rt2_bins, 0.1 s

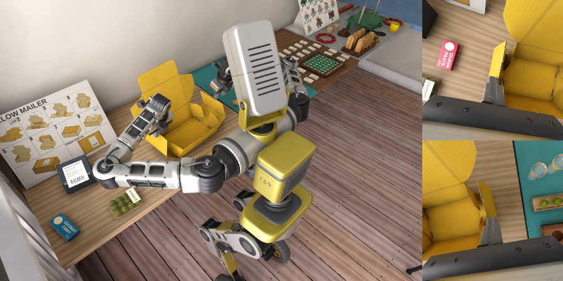R 433 -187 932, 34 0 -94, 2 -100 1, 0. L 424 165 932, 34 1 -94, 2 -100 0, 0. Base. Camera -350 577 1773, 51 -47 -72, -69 -73 -1

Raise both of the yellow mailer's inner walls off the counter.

0 127 140 128 128 128 128 209 129 116 128 128 128 128 209 128 128 128
